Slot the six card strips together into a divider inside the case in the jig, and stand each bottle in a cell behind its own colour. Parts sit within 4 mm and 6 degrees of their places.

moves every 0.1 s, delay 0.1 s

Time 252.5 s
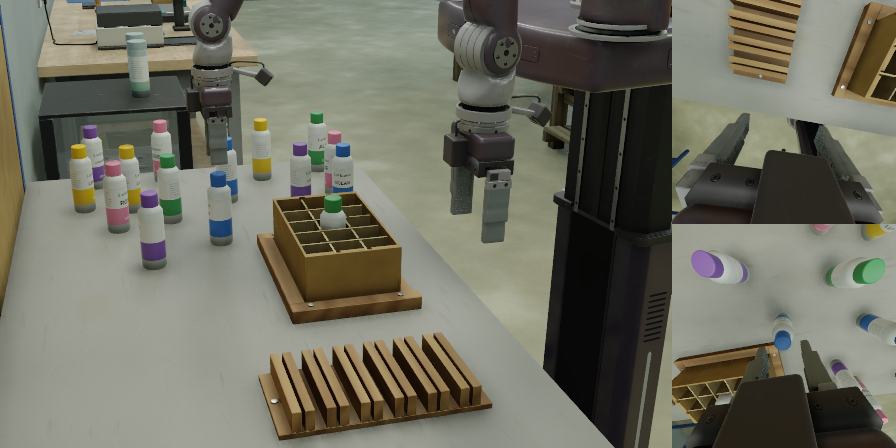C521 R448614620501600500474500597046e489500630 L546606524500600500473500596094e553479529

R501499499500500501500
hold
hold
hold
R502508499
R503516498
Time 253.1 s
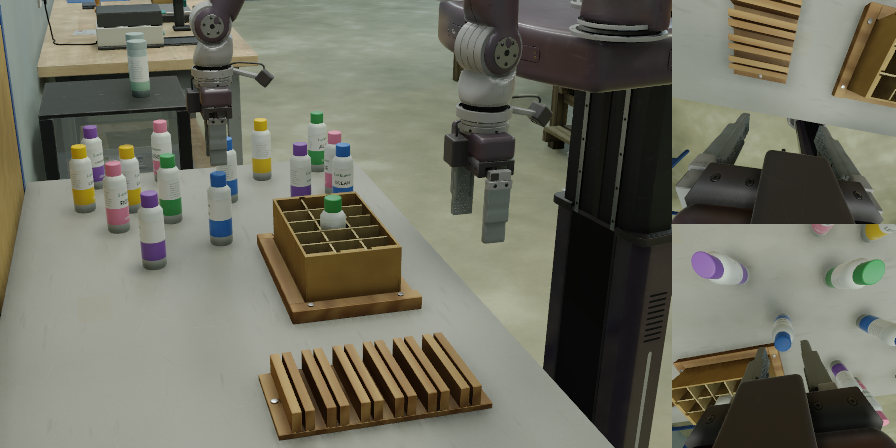C521 R448614620500600500474500597046e488500630 L546606524500600500473500596094e553479529

R502518499
R501518500
R501514500
R501509500
hold
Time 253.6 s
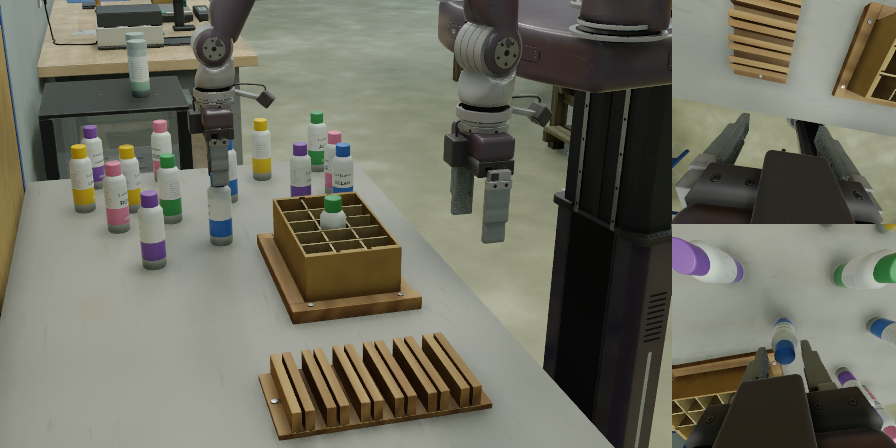C521 R448623619501600500474500597046e487508629 L546606524500600500473500596094e553479529

hold
R501499501500500500460
R501499501500500500460
R501499500500500500460
hold
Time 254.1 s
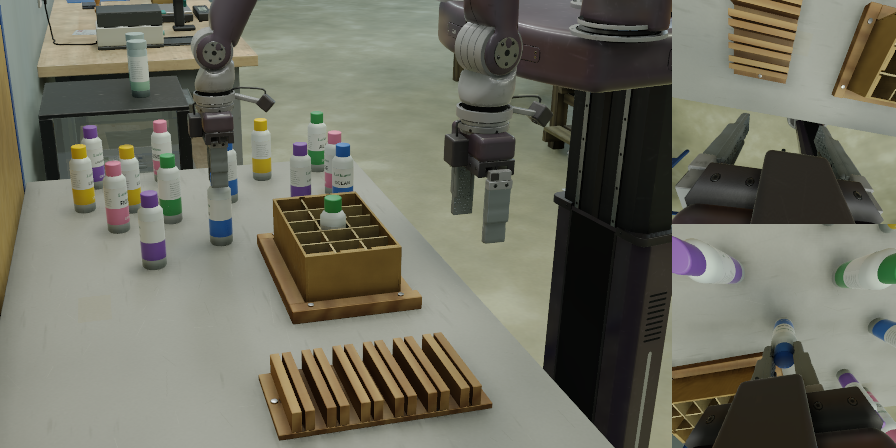C521 R448624619501600500474500597027e487509629 L546606524500600500473500596094e553479529

R501497500
R501488500
R502476500
R505462499
R510453497
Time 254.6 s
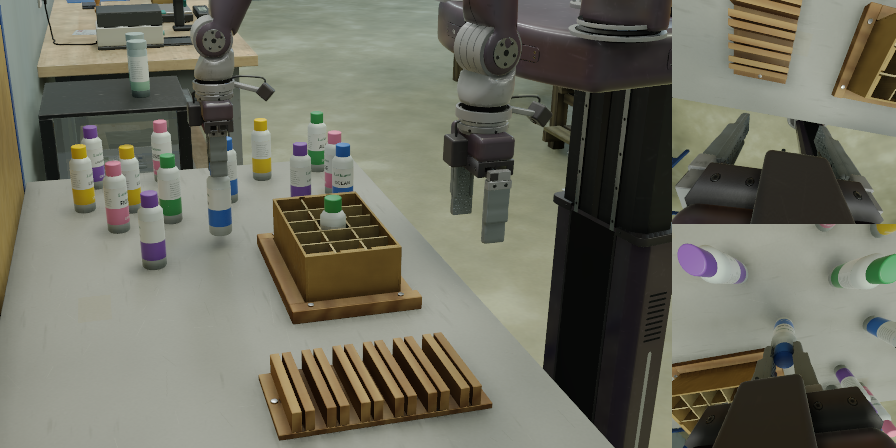C521 R448617619500600500474500597027e488505629 L546606524500600500473500596094e553479529

R518451493500500500500
R526456489
R536468484
R544480481
R547491480
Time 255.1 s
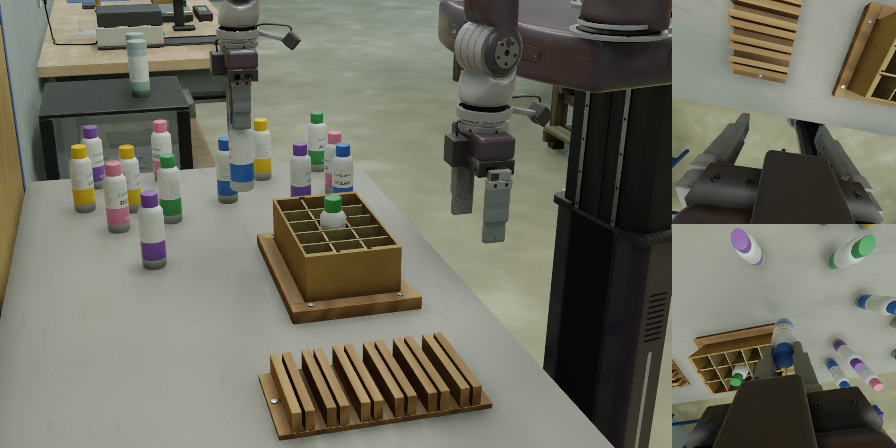C521 R462596614499600500474499597027e499483627 L546606524500600500473500596094e553479529

R545498481
R536503485
R524505490
R512504496
R504501499499500500500
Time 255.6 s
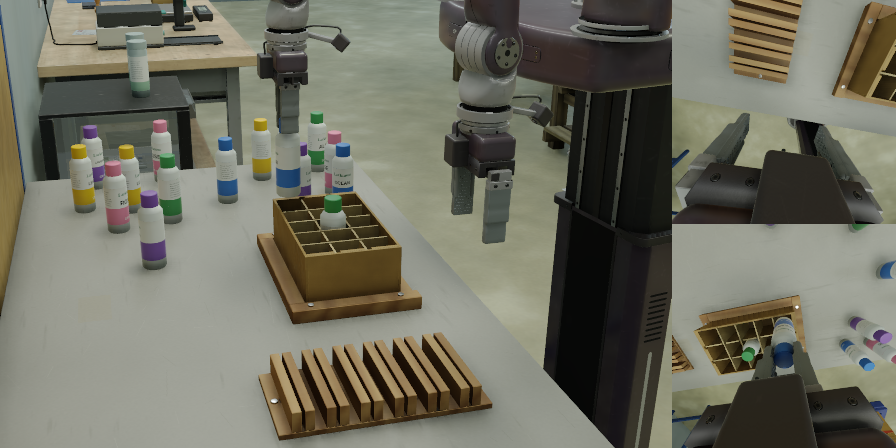C521 R480596606500600501474499597027e508477621 L546606524500600500473500596094e553479529

hold
hold
hold
R502506501
R503513501
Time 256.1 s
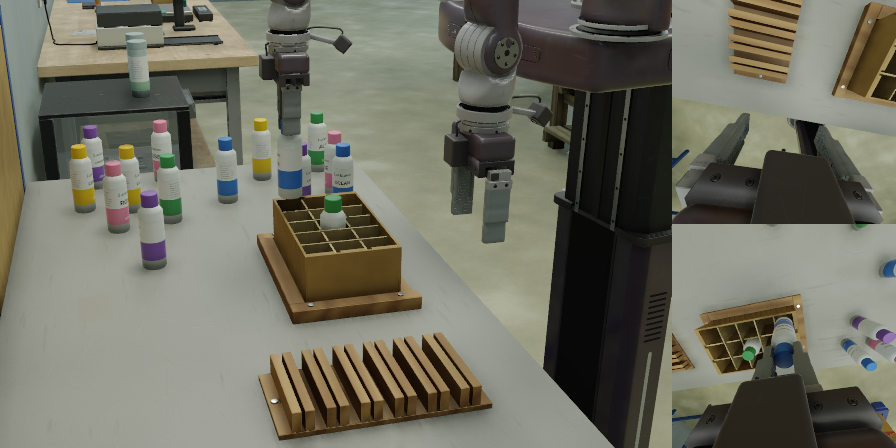C521 R480597606500600500474500597027e509477621 L546606524500600500473500596094e553479529

R502515501
R501515501499500500500
R501521501
R501528501
R501533501
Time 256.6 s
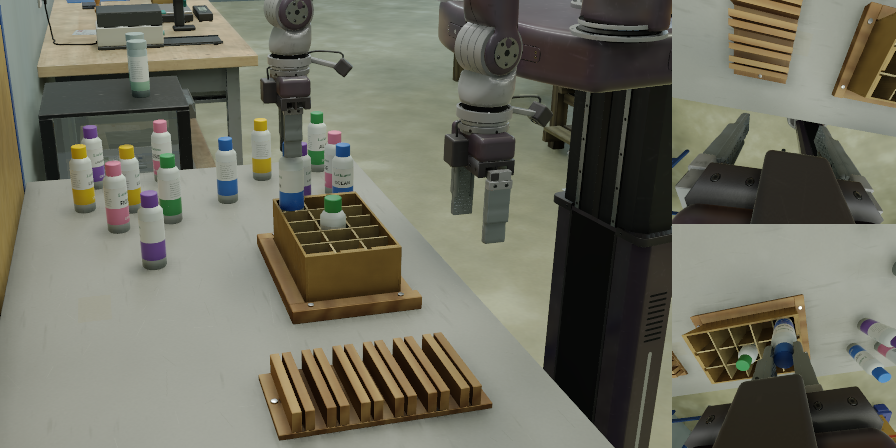C521 R481608606501600499474501597027e505484619 L546606524500600500473500596094e553479529

R501533500
R501525500
R501516501
R501509501
R502505501
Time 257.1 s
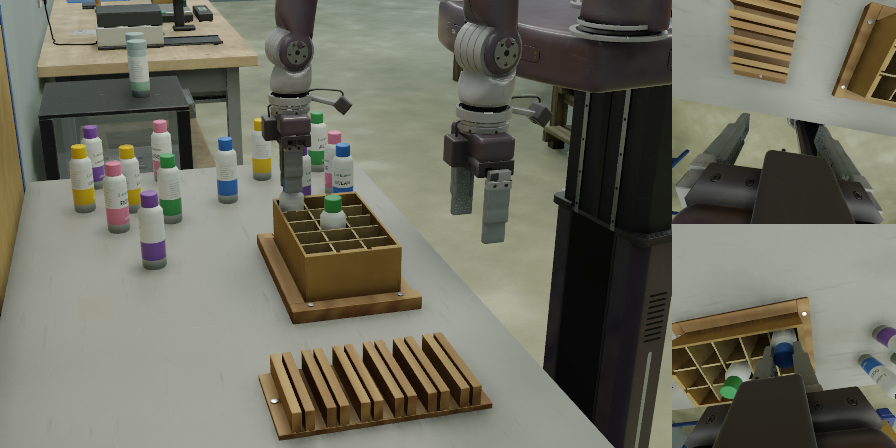C521 R481622606500600499474501597027e500497616 L546606524500600500473500596094e553479529

hold
hold
R501500500500500500510
R500500500500500500508
hold
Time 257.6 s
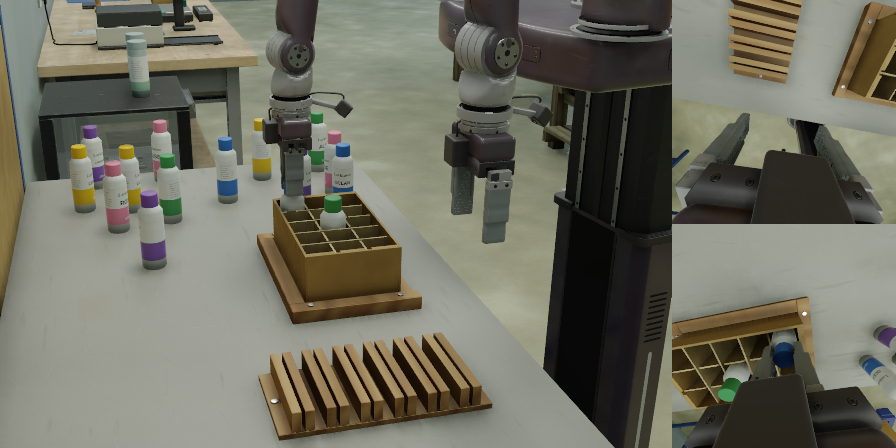C521 R481623606500600500474500597029e499499616 L546606524500600500473500596094e553479529

R501499501
R502498501
R501490501
R501481502
R503477507
